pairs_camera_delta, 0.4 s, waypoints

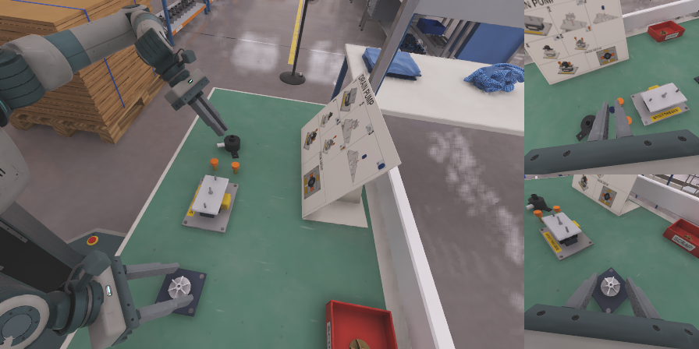R -178 233 501, 52 22 83, 55 66 -52, 66. L -120 -134 702, 57 69 45, -33 69 -64, 13. Base. Camera 590, 8 -66 -75

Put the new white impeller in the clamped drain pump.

R: position x=-1 y=+7 z=+8 | L: position x=+0 y=+0 z=+0 grip=-13 | base forward=+0 left=+0 turn_left=+0.0
